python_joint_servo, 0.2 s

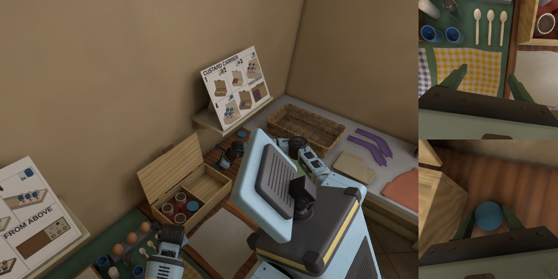R joints 116 43 -95 82 -101 49 -166, 692 -239 16, 48 25 -84, 47 -88 1, 61. L joints 112 69 -62 126 89 -98 45, 446 316 149, 21 -4 -98, -18 -98 0, 91. Torso joints 337. Base. Camera 15 581 1141, 51 -57 -65, -75 -67 0
right.servo_j([2.032, 0.756, -1.658, 1.429, -1.763, 0.848, -2.891])
right.gripper.move(0.061)
left.servo_j([1.954, 1.211, -1.085, 2.204, 1.557, -1.713, 0.789])
left.gripper.move(0.091)
torso.move(0.337)
base.move(0.000, 0.000, 0.000)

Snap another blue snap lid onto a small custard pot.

right.servo_j([2.032, 0.756, -1.658, 1.428, -1.763, 0.848, -2.892])
right.gripper.move(0.049)
